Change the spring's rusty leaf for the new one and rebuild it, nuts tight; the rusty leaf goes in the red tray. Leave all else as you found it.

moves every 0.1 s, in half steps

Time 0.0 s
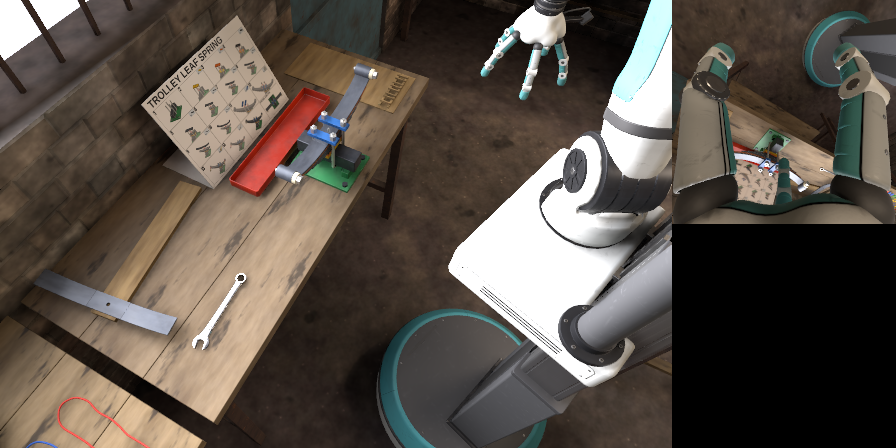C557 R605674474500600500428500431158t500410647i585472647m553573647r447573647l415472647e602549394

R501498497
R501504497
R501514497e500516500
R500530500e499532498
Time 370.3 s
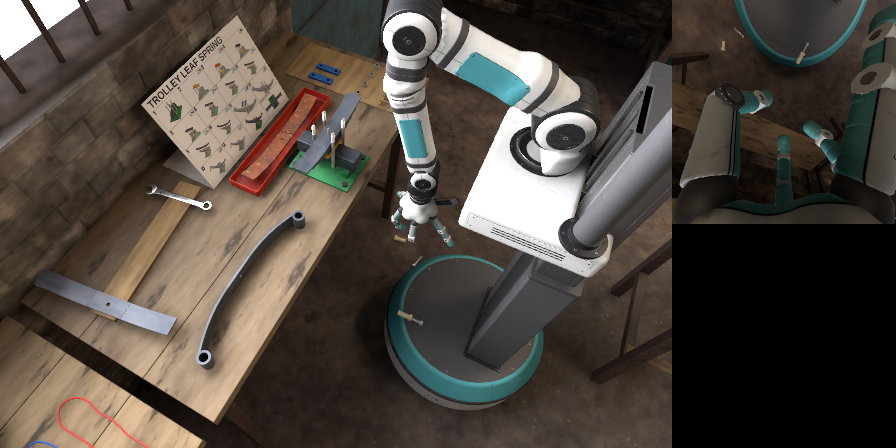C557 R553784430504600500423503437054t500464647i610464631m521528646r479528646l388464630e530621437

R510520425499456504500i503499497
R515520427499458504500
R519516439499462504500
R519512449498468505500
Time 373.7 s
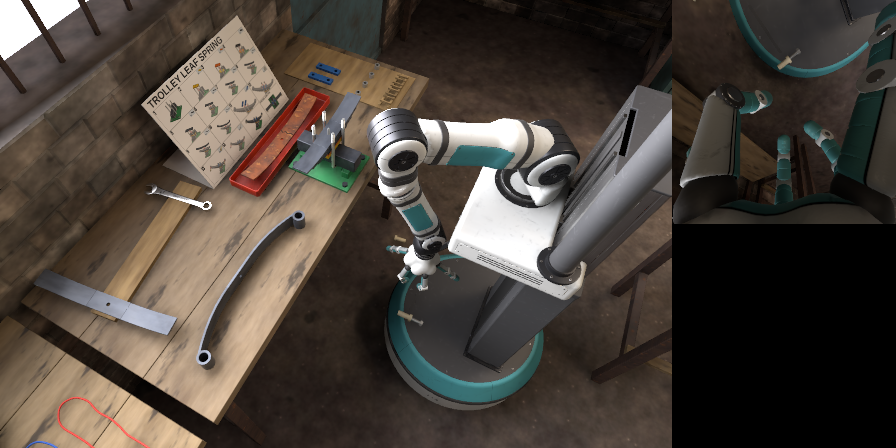C557 R558821411500600500454501411055t500464647i613463629m521528647r479529647l387463629e525662405

R500532500e502534499
R503534501e502534499
R503538501e500540500
R502538499e500540500
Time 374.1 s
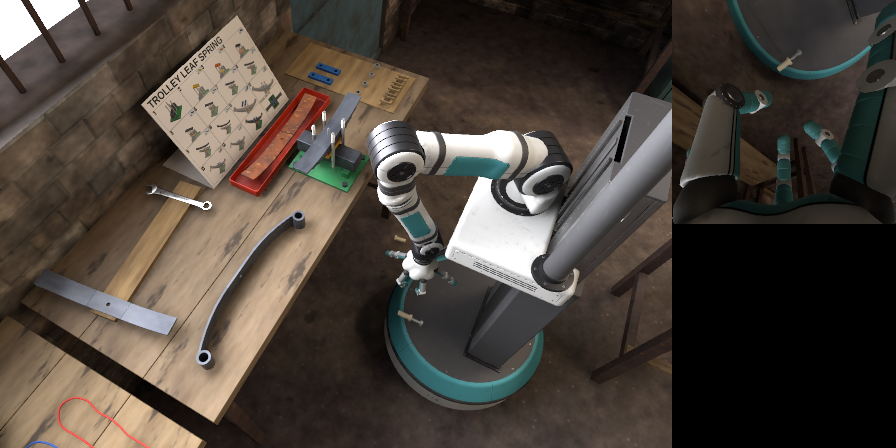C557 R558829411500600500454501411055t500464647i613463629m521528647r479529647l387463629e525670405

R502536499e500538500
R503536501e500536500
R501538502e500538500
R500538500e500540500
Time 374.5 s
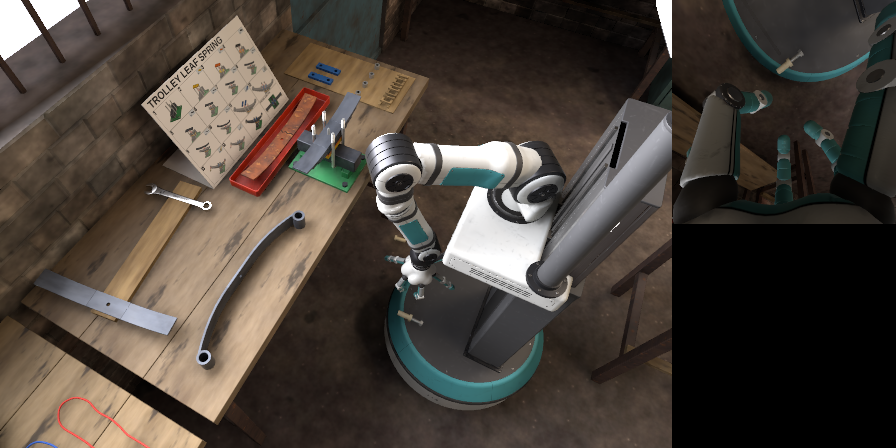C557 R558837411500600500454501411055t500464647i613463629m521528647r479529647l387463629e525679405

R502534499e500536500
R502532499e502534499
R503536501e502538499
R503540501e500542500
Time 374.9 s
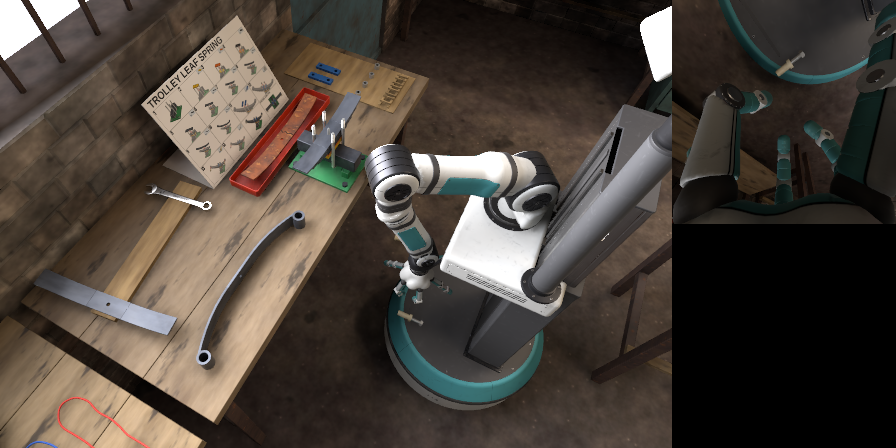C557 R558846411500600500454501411055t500464647i613463629m521528647r479529647l387463629e526687405

R500540500e500540500
R500540500e500542500
R502538499e500540500
R503534501e502536499
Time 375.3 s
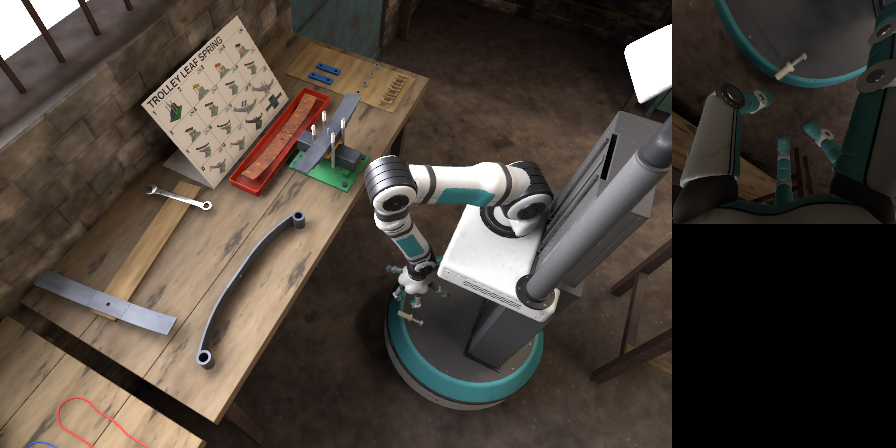C557 R558855411500600500454501411055t500464647i613463629m521528647r479529647l387463629e525696405

R501526502e504526501
R502518499e504518501
R502510499
hold
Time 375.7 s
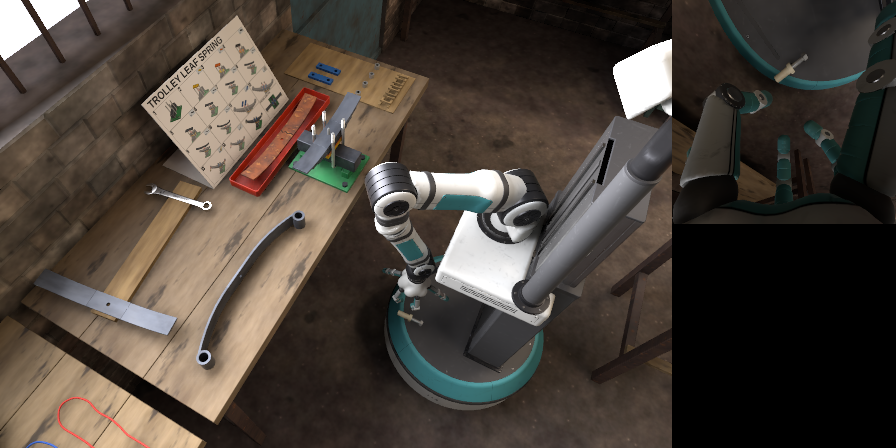C557 R558859411500600500454501411055t500464647i613463629m521528647r479529647l387463629e526700405

hold
hold
hold
R501516502
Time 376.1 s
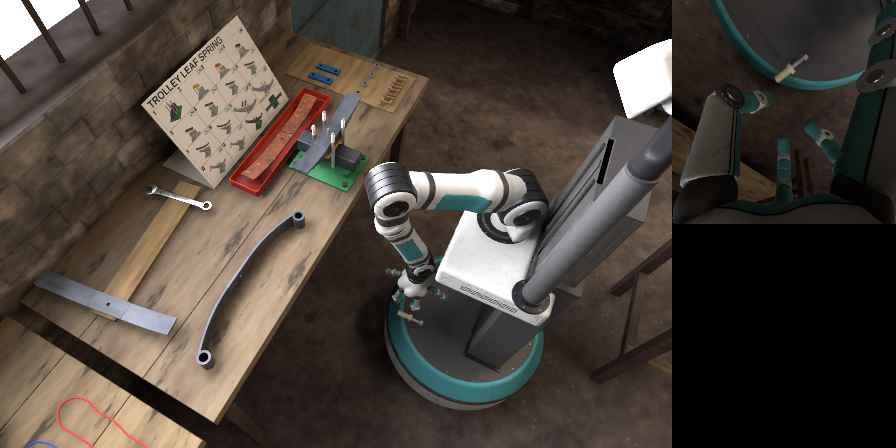C557 R558860411500600501454501411055t500464647i613463629m521528647r479529647l387463629e526700405

R503534501
R503544503498498501500
R501548504
R503550503
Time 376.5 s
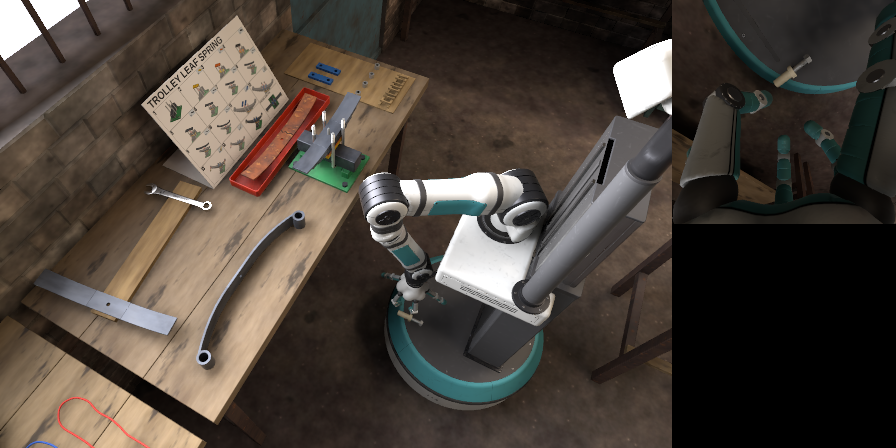C557 R559870411500600500455500411055t500464647i613463629m521528647r479529647l387463629e523711406

R503550501
R503550503500498500500
R503550503
R503550503501498502500
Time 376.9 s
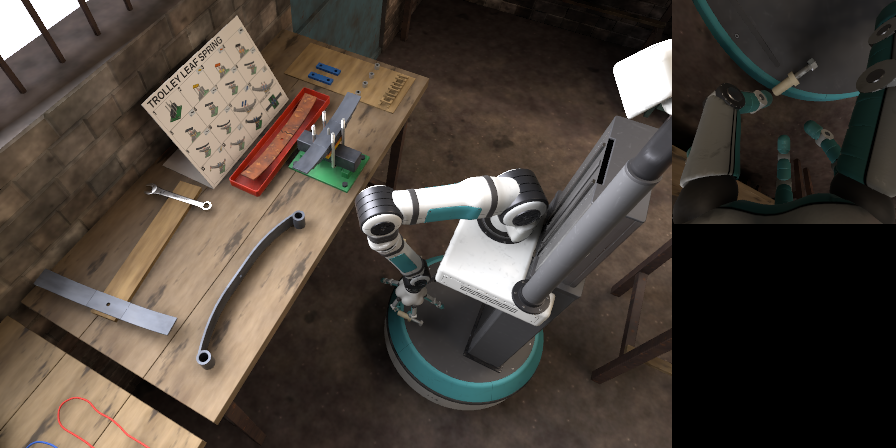C557 R559881412500600500455500410055t500464647i613463629m521528647r479529647l387463629e521723406

R503548503
R501542502
R501534502498500501500
R501520502
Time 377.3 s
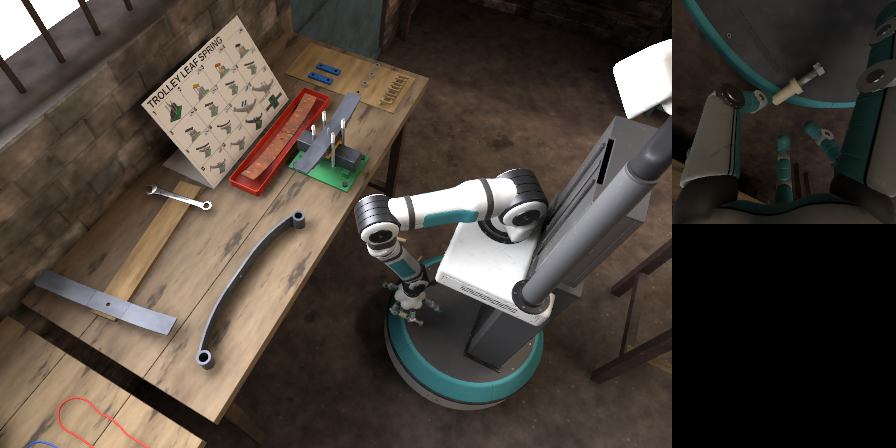C557 R559890412500600499456499410055t500464647i613463629m521528647r479529647l387463629e521733407

hold
hold
R502498499
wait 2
R502512499
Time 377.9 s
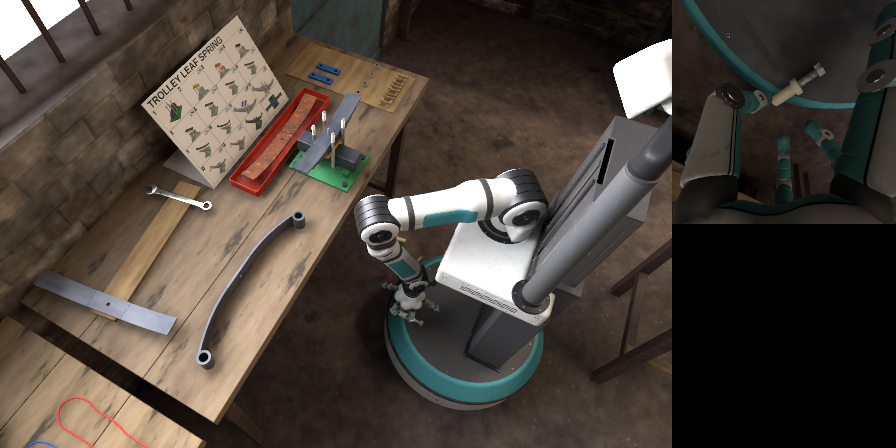C557 R559890412500600499456499410055t500464647i613463629m521528647r479529647l387463629e521734407

R502526499501500502500
R502536499503500503500
R500538500
R500536500501500502500
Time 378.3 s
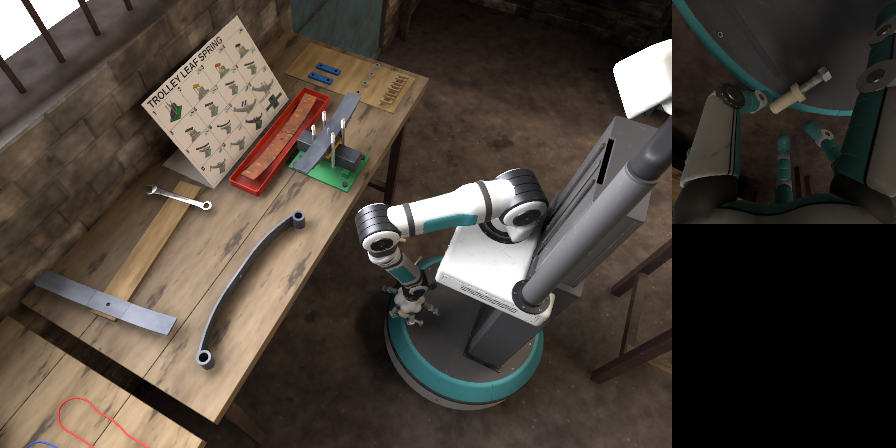C557 R559898412498600501456500410055t500464647i613463629m521528647r479529647l387463629e522741405

R502532499
R502526499501500502500
R500522500
R501520502
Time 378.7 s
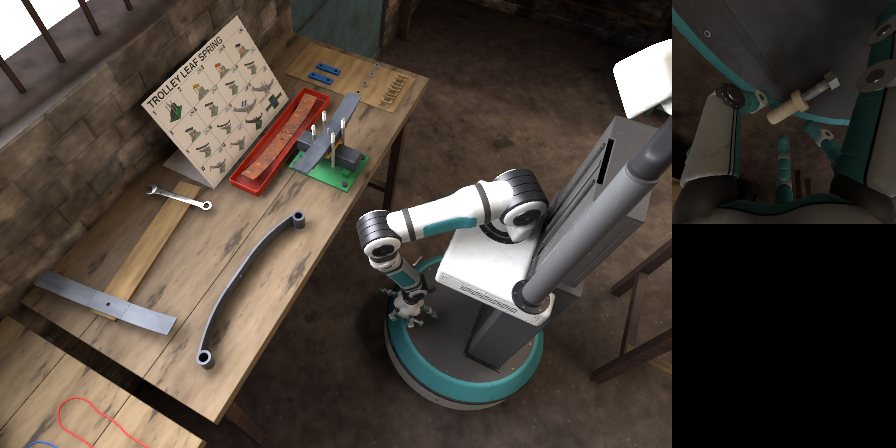C557 R559904412497600501456500410055t500464647i613463629m521528647r479529647l387463629e523747405

R501516502
R502510499
hold
hold
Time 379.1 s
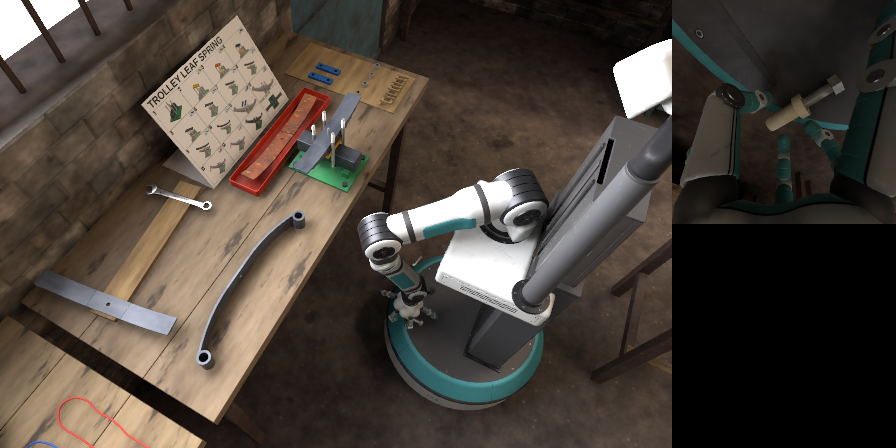C557 R559907412497600501456500410055t500464647i613463629m521528647r479529647l387463629e524750405

hold
R498502501
R498506501
R500508500
R500506500
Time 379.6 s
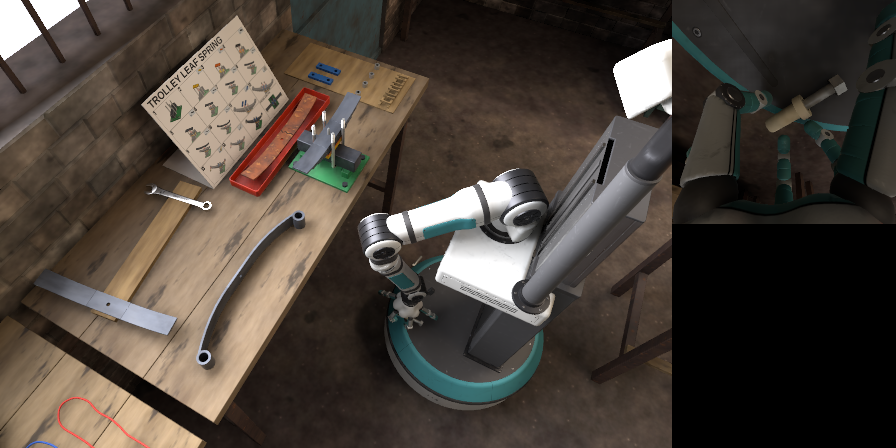C557 R559908412497600501456500410055t500464647i613463629m521528647r479529647l387463629e524751405

hold
R500500500
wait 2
Rt500502500m499499500r501499500
Rt500506500m497496500r503496500
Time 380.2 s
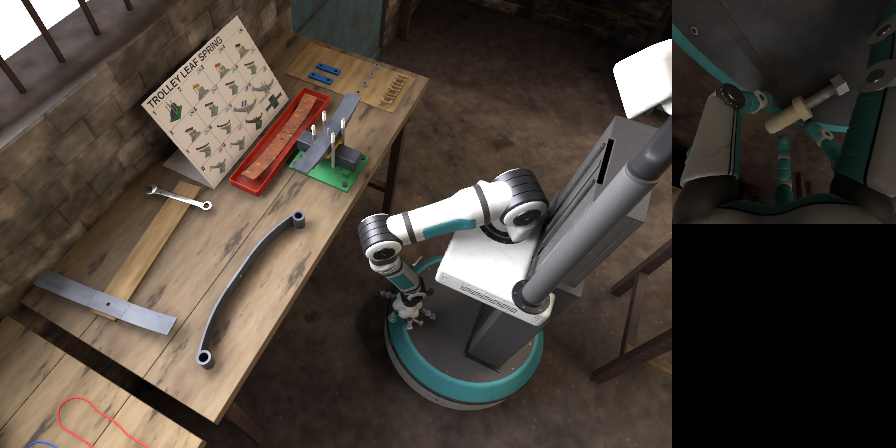C557 R559909412497600501456500410054t500465647i613463629m521528647r479528647l387463629e524751405

hold
Rt500506500m497496500r503496500
Rt500506500m497496500r503496500
Rt500506500m497496500r503496500
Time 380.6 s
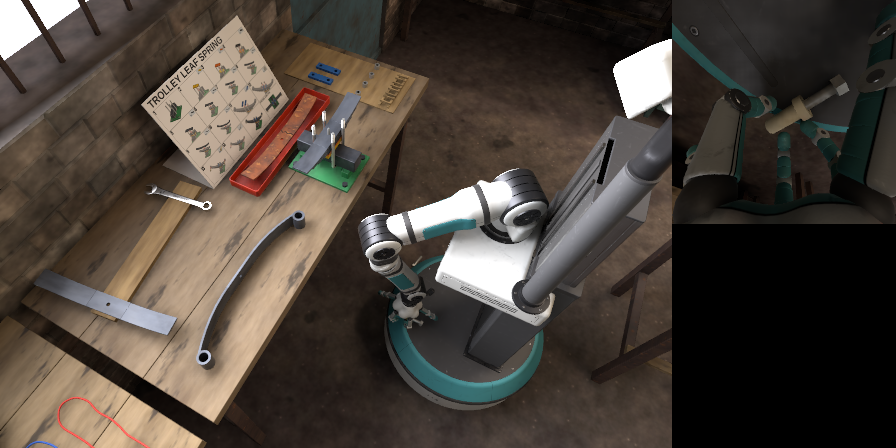C557 R559909412497600501456500410041t500473647i613463629m517523647r483523647l387463629e524751405

Rt500506500m497496500r503496500
Rt500506500m497496500r503496500
Rt500506500m497496500r503496500
Rt500506500m497496500r503496500
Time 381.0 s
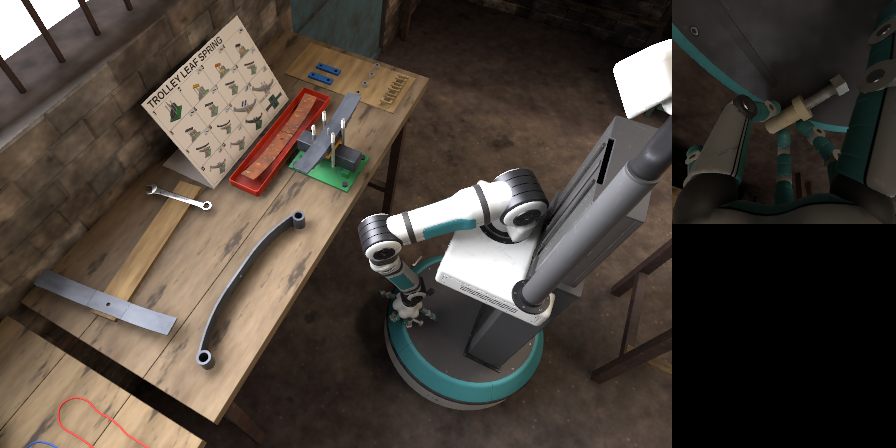C557 R559909412497600501456500410028t500480647i613463629m514519647r486519647l387463629e524751405

Rt500506500m497496500r503495500
Rt500506500m497496500r503495500
Rt500501500m497495500r504495500
Rt500500499m498497500r500499499
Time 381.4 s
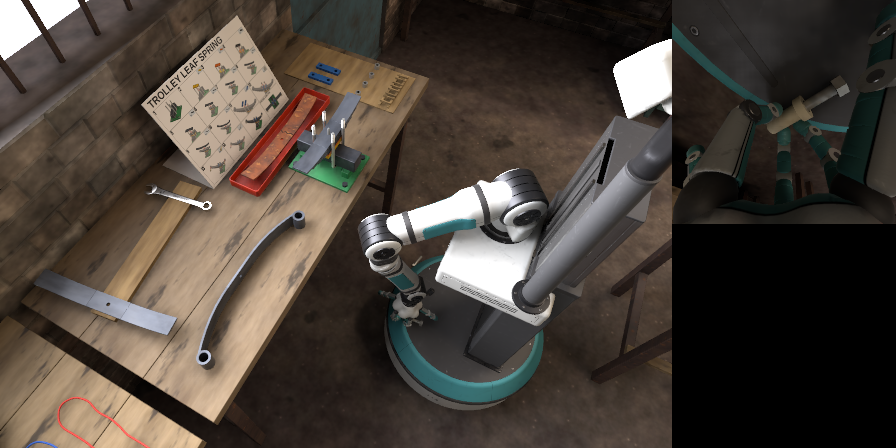C557 R559909412497600501456500410021t500483648i613463629m511515648r488516648l387463629e524751405

Rt500509495i498501502m497495497r504494496l502501502
Rt500516492i494502505m494492494r506491494l506502505
Rt500520489m492488491r509488492
Rt500518490i494502505r508487492l506502505
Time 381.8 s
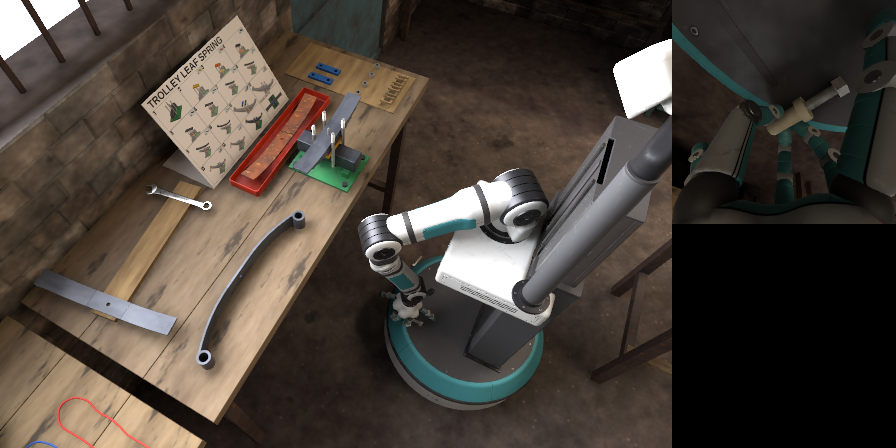C557 R559909412497600501456500410018t500486647i608465633m510515646r490516647l392465633e524751405

Ri494502505m493487492r507486492l506502505
Rt500516490i494502505m494487492r506486492l506502505
Ri494502504l506502504
Ri494502504l506502504
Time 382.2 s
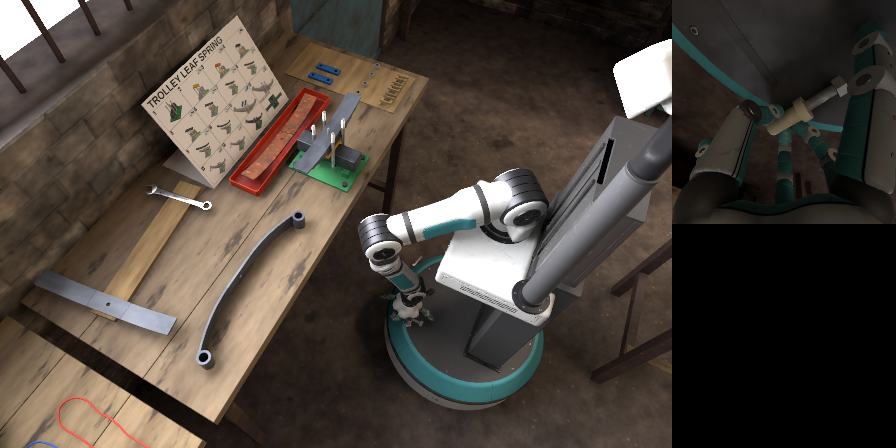C557 R559909412497600501456500410018t500485647i601467639m509515646r491515646l399467639e524751405

Ri493502504r505486493l506502504
Ri493502504m495487493l507502504
Ri493502504l507502504
Ri493502504
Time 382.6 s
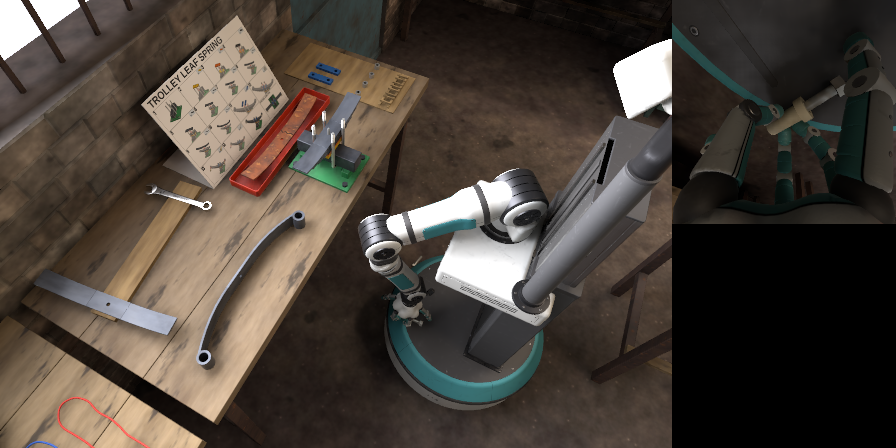C557 R559909412497600501456500410018t500485647i593470643m510515646r490515646l407470643e524751405

R500496500499498498500l504501502
R500492500498498494500
R501486502494494489500m496486492l502501501
R501480502493488486500
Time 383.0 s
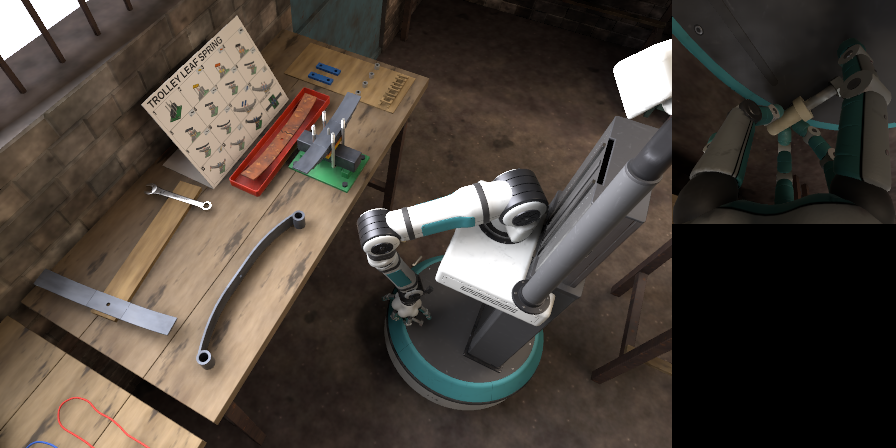C557 R559907412503600498459500409018t500485647i590471645m510515646r490515646l409470645e523749407

R498478501494484487500
R496480499497478491500
R496480499498472494500r504486493l501500500
R496482499499472496500
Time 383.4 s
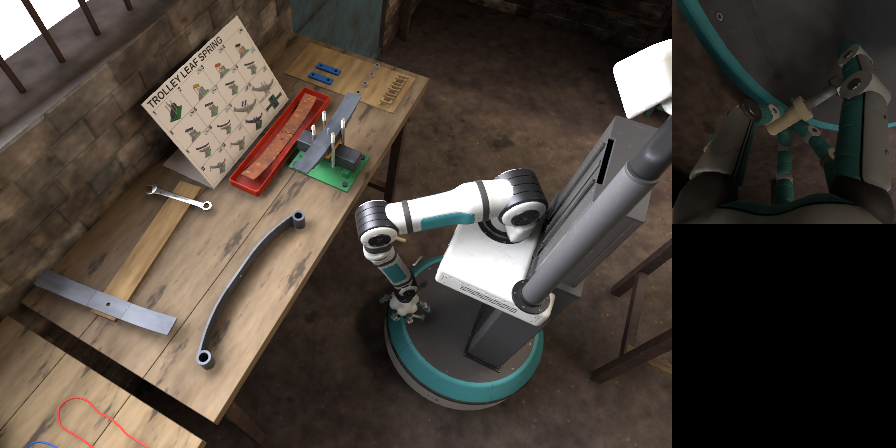C557 R558903412510599497477500403018t500485647i589471645m510514646r490515646l410471645e522744410

R496484499499472496500
R497484499501472496500
R497482499501472496500
R496482499499472496500
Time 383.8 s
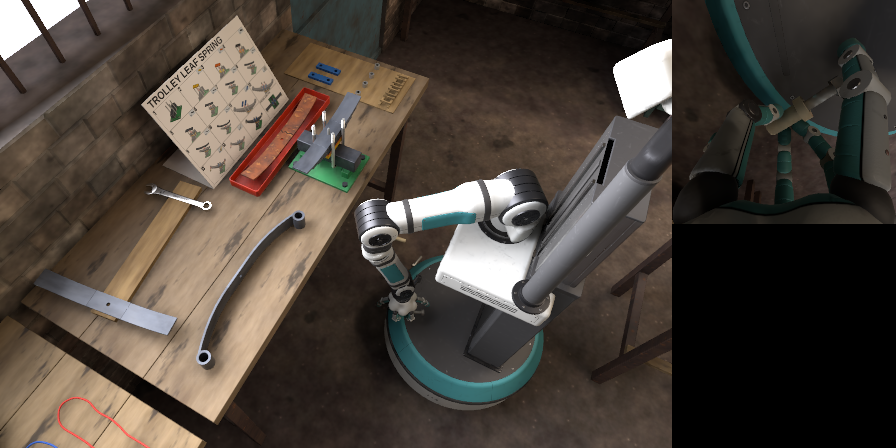C557 R557899411513599500498500400018t500485647i589471645m510514646r490515646l411471645e521740408

R496484501499472496500
R496486499501474497500
R497488499501480497500m497486493r503486493
R500490500499486498500
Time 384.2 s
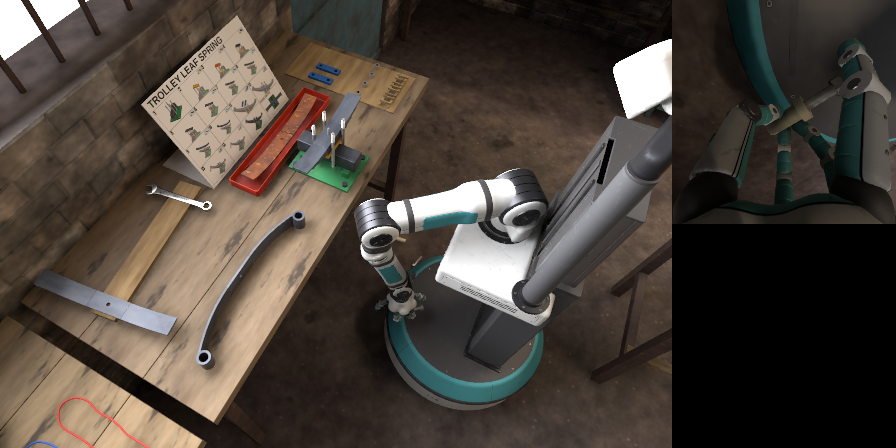C557 R556897411515599502515500401018t500485647i589471645m510514646r490515646l411471645e521736406

R496488499501492497500
R490484497502496493500
R482474496501500489500
R475462496501500485500
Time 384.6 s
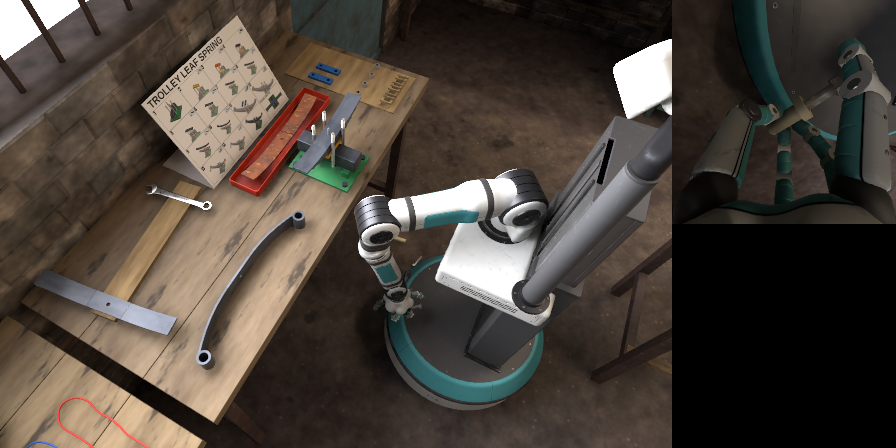C557 R553892411521598503518499402018t500485647i589471645m510514646r490514646l411471645e521732406

R471454495504500482500
R471450495504500482500
R471446495502500482500
R473444494502500482500
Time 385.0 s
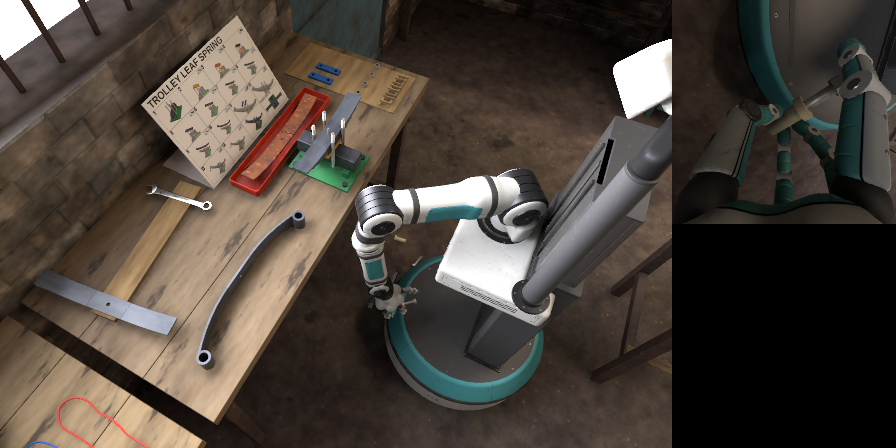C557 R547881410534594506518499402018t500485647i589471645m510514646r490514646l411471645e521722406

R477450495503500484500
R482460498502500489500t500518490m497485492r502486493
R489474499502500493500
hold
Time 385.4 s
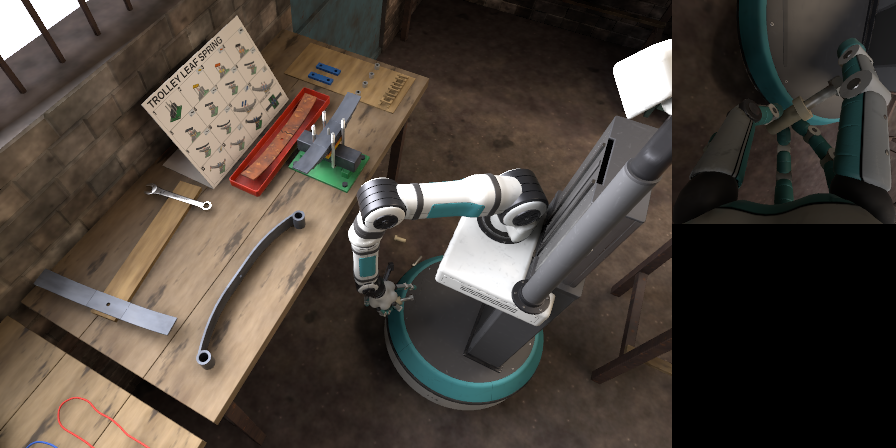C557 R544874409541591507518500402018t500484647i589471645m511514646r490514646l411471645e522715406

hold
hold
hold
R505488496501498496500
R508476493502496493500
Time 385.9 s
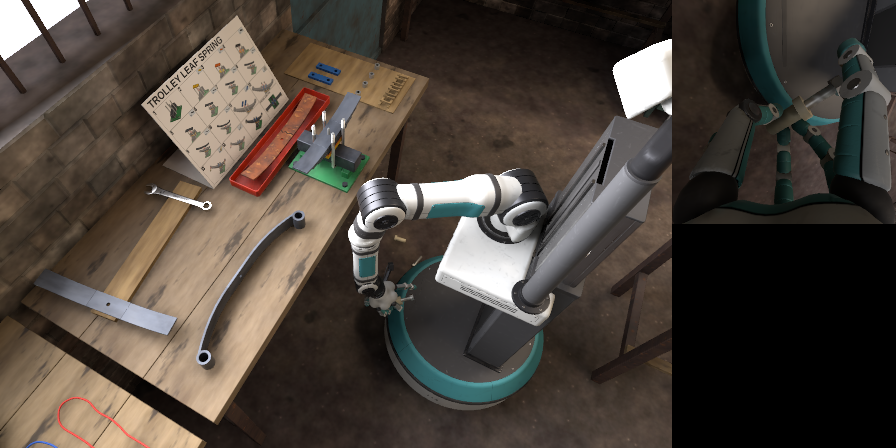C557 R544873409542590508519500402018t500484647i589471645m510514646r490514646l411471645e522714405

R509466489502496489500
R510456486503494484500
R512450485503492484500t500519489m498486493r501487494
R514448487505492484500
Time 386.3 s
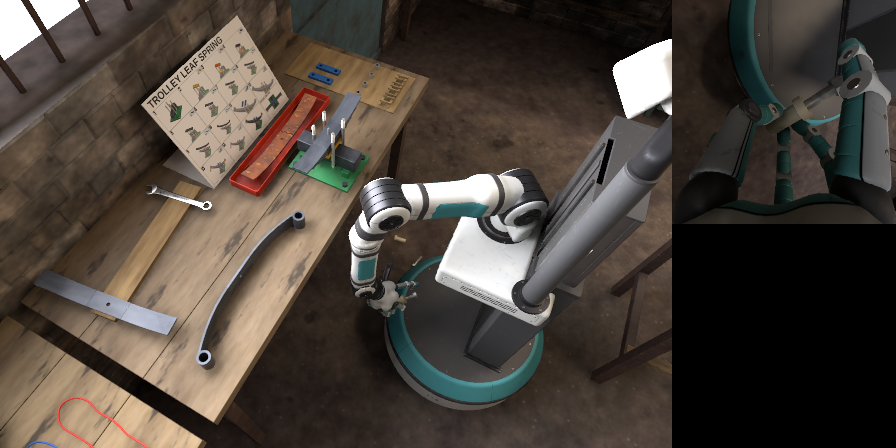C557 R547864406550586512523500403018t500484647i589471645m511514646r489514646l411471645e524709401

R514446487504494482500
R514442485504494482500
R514440487504492482500
R514440487506492481500
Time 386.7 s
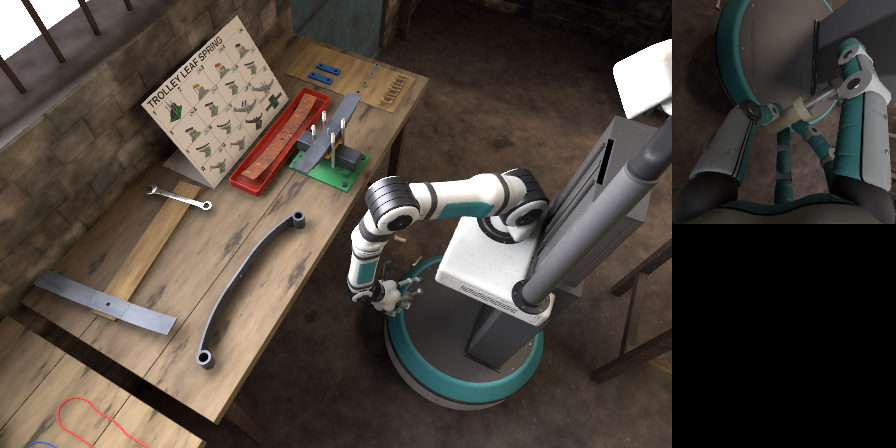C557 R550851403560578518529500404018t500484647i589471645m511514646r489514646l411471645e527702397

R512440485506494481500
R512440485506494481500
R513440487505492484500
R513444489505494484500
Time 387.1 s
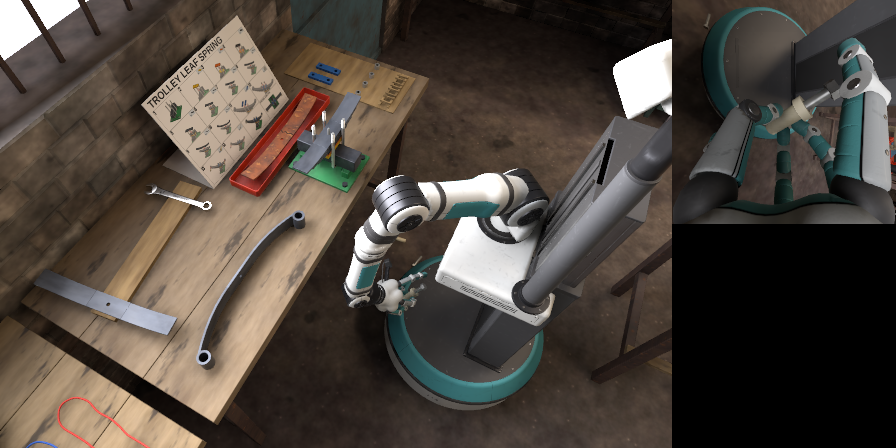C557 R553838400569568525534500406018t500484647i589471645m511514646r489514646l411471645e531696392

R512454492506496485500
R506468494503496490500
R505482496
hold
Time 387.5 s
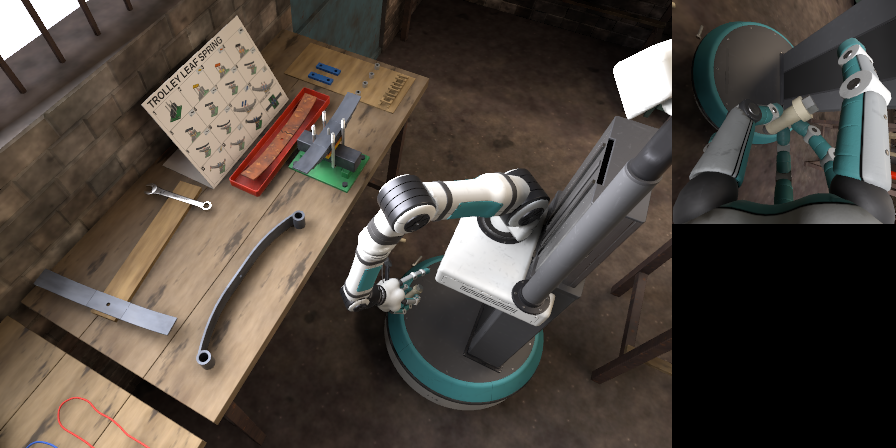C557 R554831399573562528536500407018t500484647i589471645m510514646r489514646l411471645e533693391

hold
Rt500519488m499485493r501488495
hold
hold
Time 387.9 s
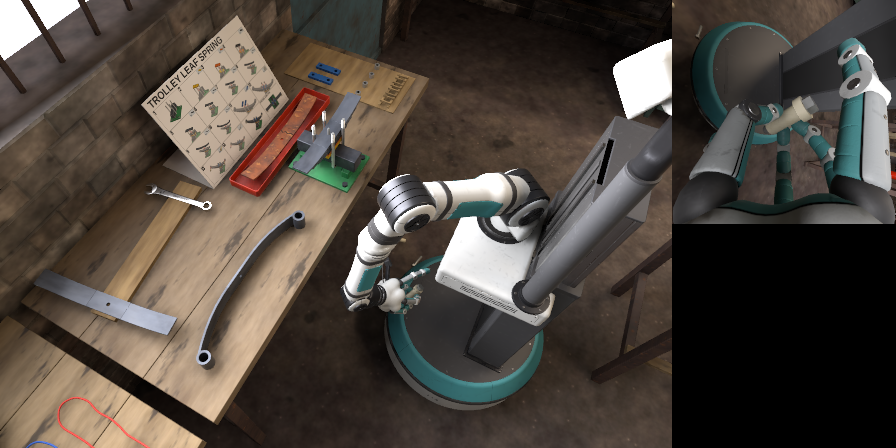C557 R554831399573562528536500407018t500484647i589471645m511514646r489514646l411471645e533693391

hold
B501503500
B504512500
B509525500
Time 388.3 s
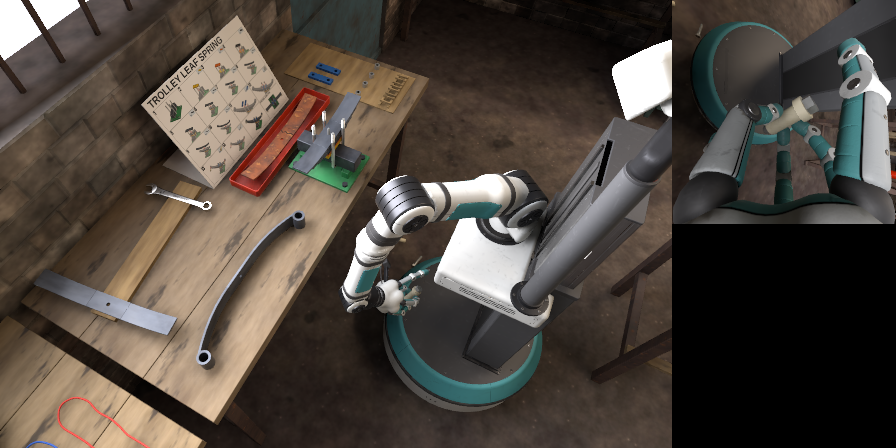C557 R552830396573562528536500407018t500484647i589471645m511514646r489514646l411471645e531693389

B513538500
B517547501
B519553501
B520556501
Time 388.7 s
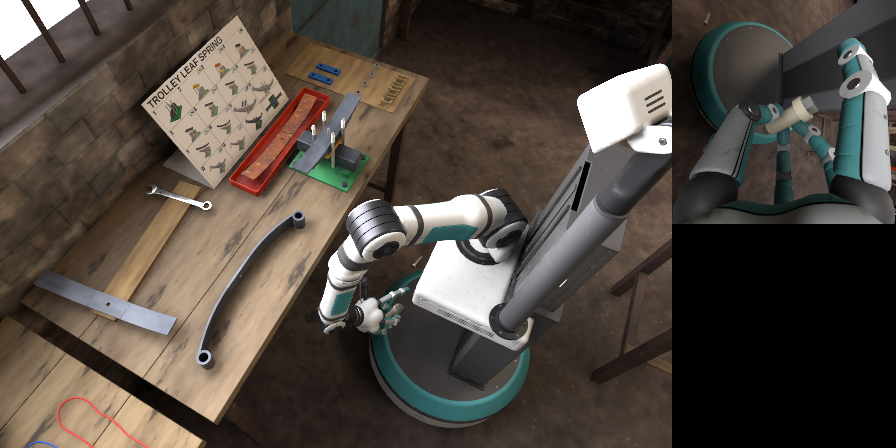C557 R535831381573562528537500407018t500484647i589471645m511514646r489514646l411471645e516693375

B519555500
B518551500
B515544501
B512534501
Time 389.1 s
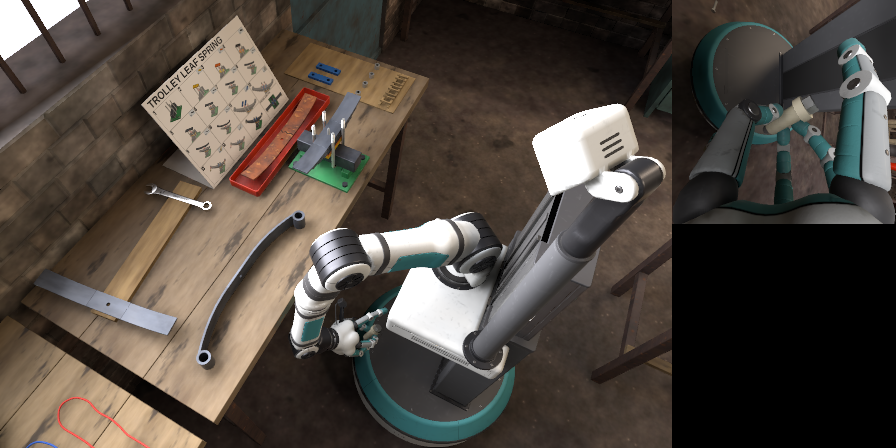C557 R519831365573562529537500407018t500484647i589471645m511514646r489514646l411471645e499693358

B507522500
hold
hold
hold
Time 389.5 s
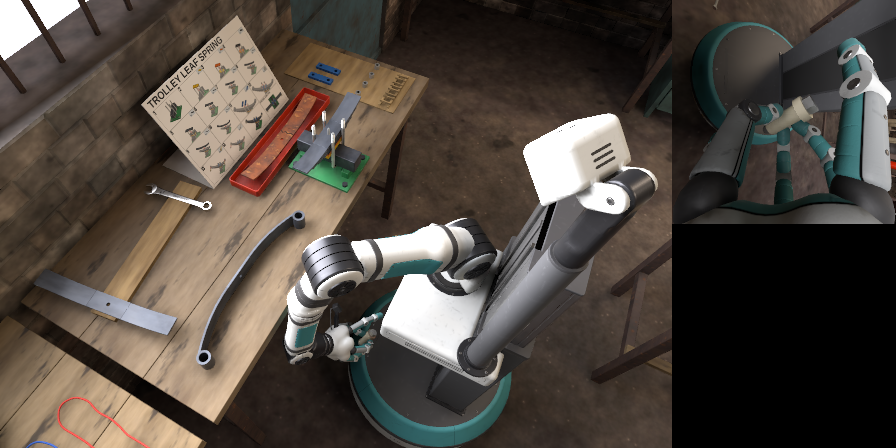C557 R517830363573562529537500407018t500484647i589471645m511514646r489514646l411471645e495693354

hold
hold
hold
hold
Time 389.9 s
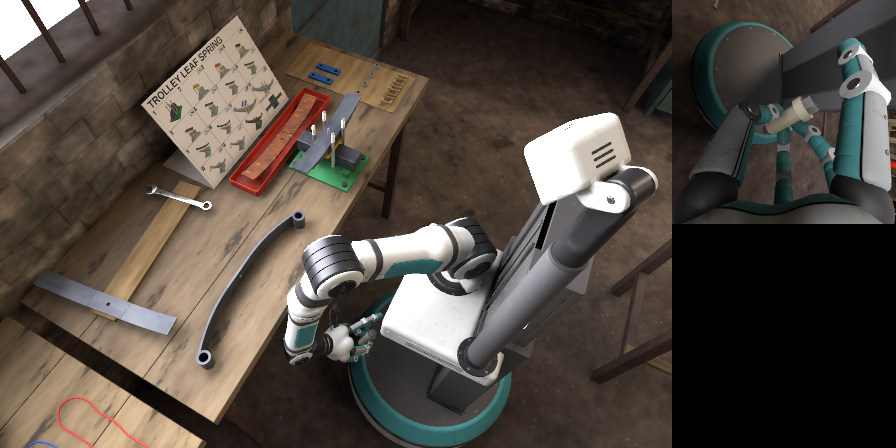C557 R516831362573562529537500407018t500484647i589471645m511514646r489514646l411471645e495693354

R507498489498494505500
R512498475495488510500t500520488m500486493
R519498457491480518500
R526496445489474523500
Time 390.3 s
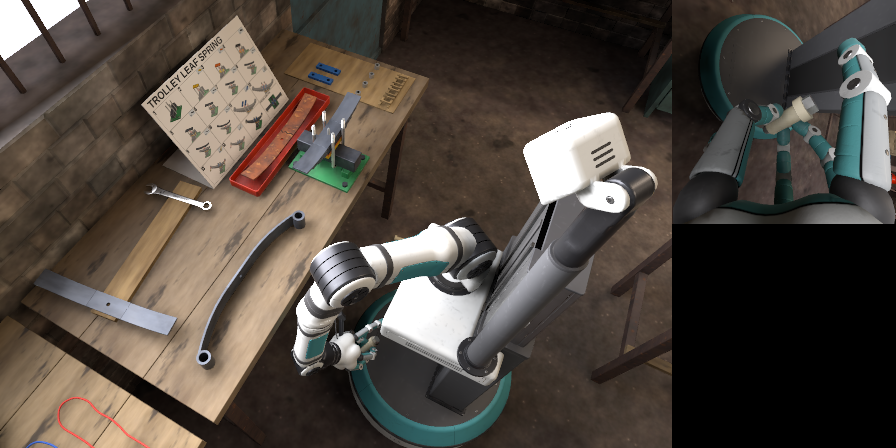C557 R519831355563570533547500412018t500485647i589471645m511514646r489514646l411471645e500689348

R525484432484472527500
R518470428481476530500
R503444435482486527500
R488422445482496523500
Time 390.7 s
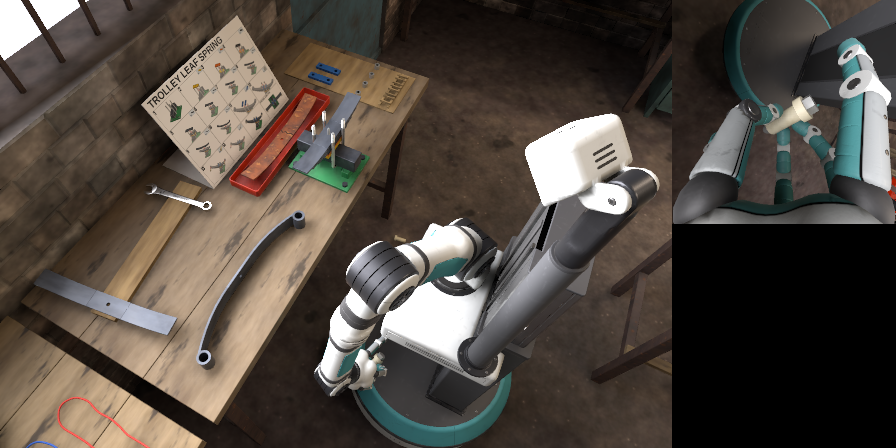C557 R520822340541586531560501420018t500485647i589471645m511514646r489514646l411471645e516674340

R474408456484506520500
R471402464487512517500
R468402467488514515500
R466402467490516514500
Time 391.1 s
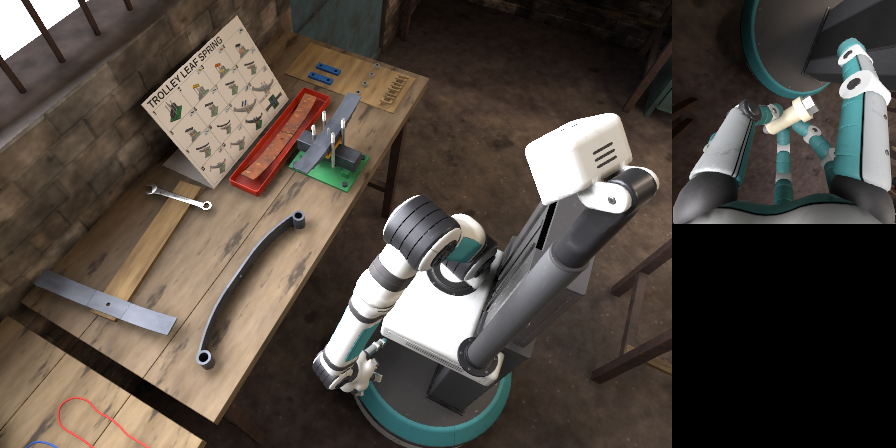C557 R513802332531593519553500415018t500485647i589471645m511514646r489514646l411471645e531656351

R466400469490518514500
R466400474493522515500
R464400481494526513500
R461400484495532510500
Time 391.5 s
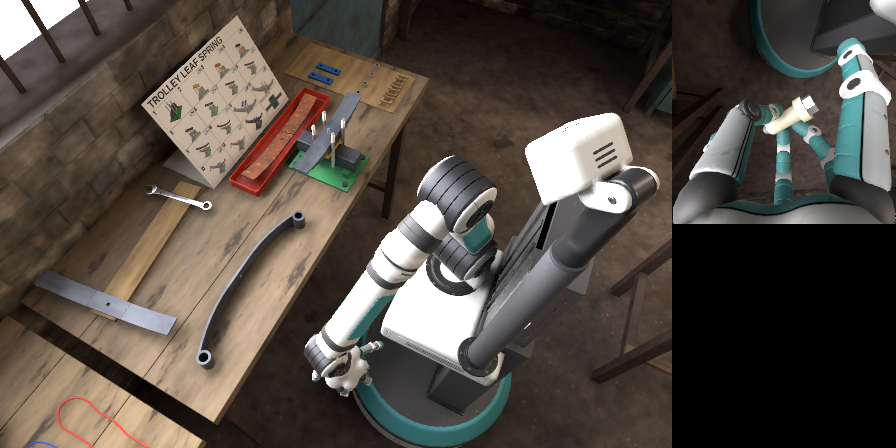C557 R505780326523597509537500407018t500485647i589471645m511514646r489514646l411471645e545646363

R459400491497536510500
R456400496498540507500
R458400500498544507500
R458402502500544506500
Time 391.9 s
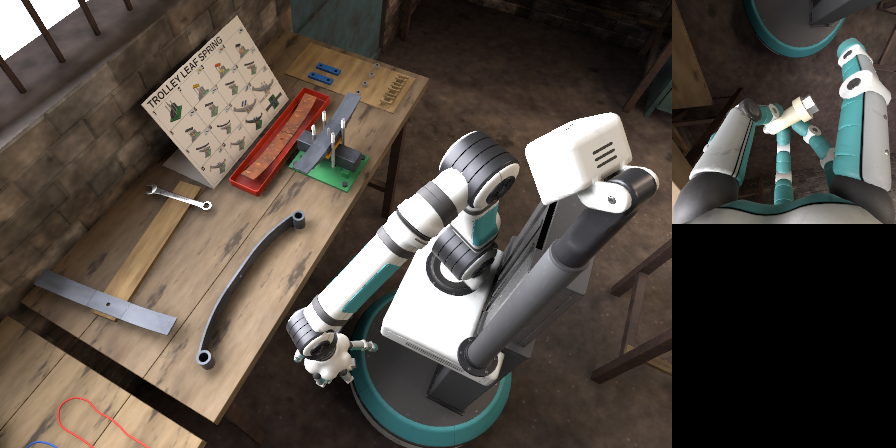C557 R495758325518598501505500400018t500485647i589471645m511514646r489514646l411471645e554642373

R459404503499544504500
R456408507501544504500
R457422521501544504500
R455440536501544504500
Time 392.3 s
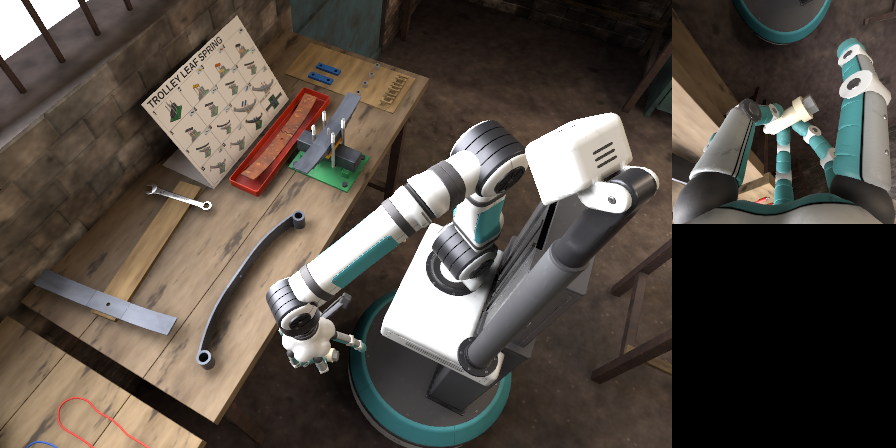C557 R485739328514599495471500404018t500485647i589471645m511514646r489514646l411471645e559641377

R453460554501546504500
R452476569501546504500
R450488583501544504500
R450498589503544503500
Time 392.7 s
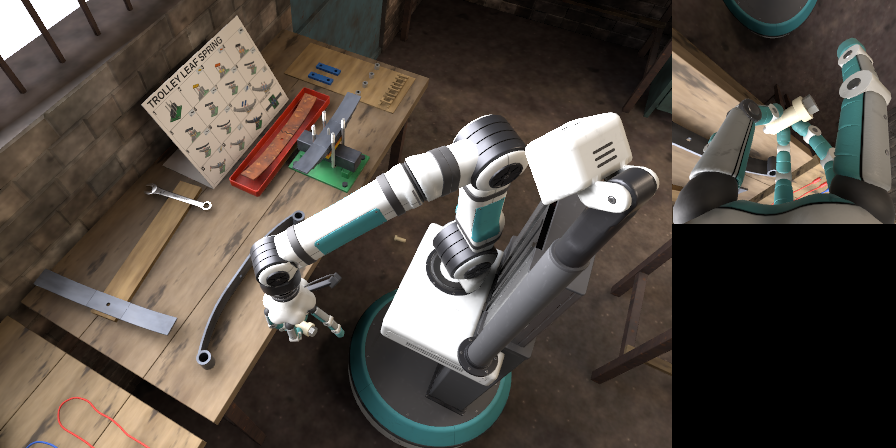C557 R474735343510599492440499420018t500485647i589471645m511514646r489514646l411471645e560641380

R451502593503544501500
R451502593503544501500
R449500593503546503500
R449500593503546503500
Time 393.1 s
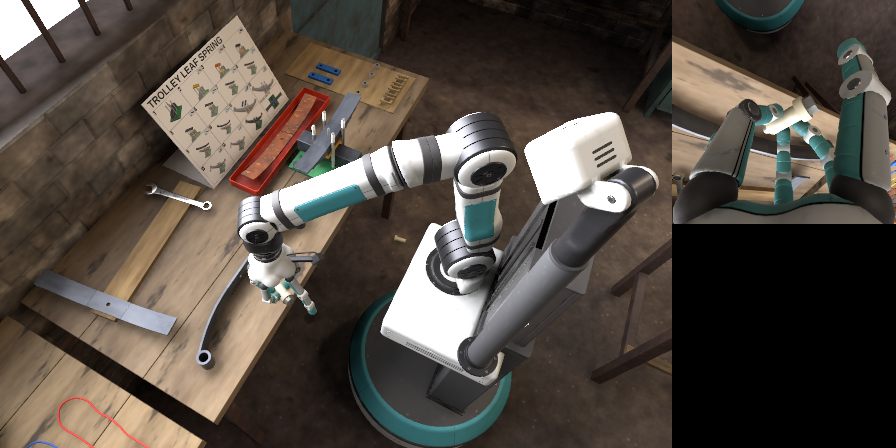C557 R462735364506599491416500445018t500485647i589471645m511514646r489514646l411471645e556641382

R451500593503544501500
R451502591504544501500
R451502591505544502500
R451500591505544502500
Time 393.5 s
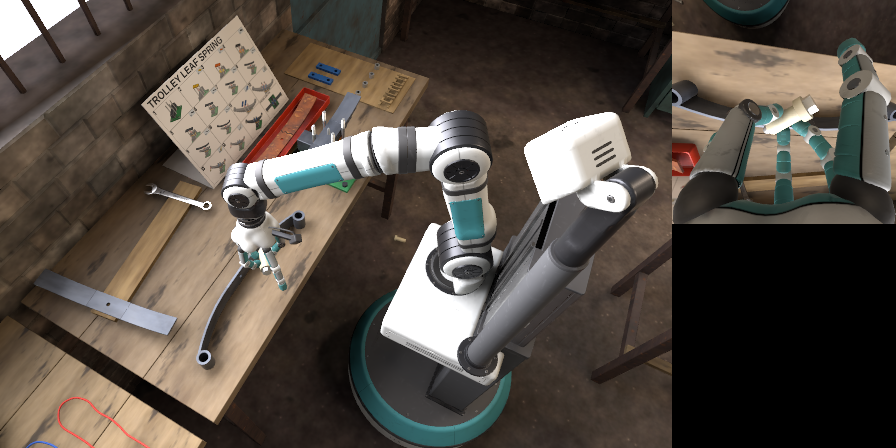C557 R451736384502600491403500477018t500485647i589471645m511514646r489514646l411471645e548643385

R451500591503546501500
R451500591503546501500m500486494
R451500593504544501500
R453500590504544501500
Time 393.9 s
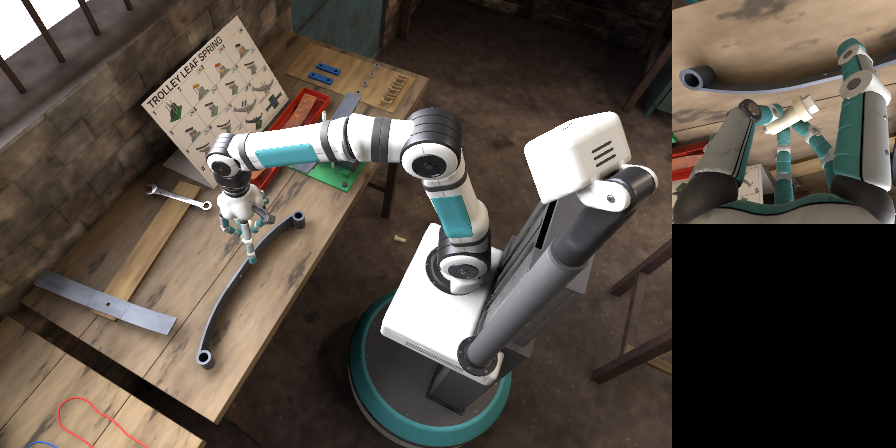C557 R440737405500600493401501511018t500485647i589471645m511514646r489514646l411471645e538647390

R453502590503544501500
R454506588503544501500
R460520575503538501500
R469534557503528501500
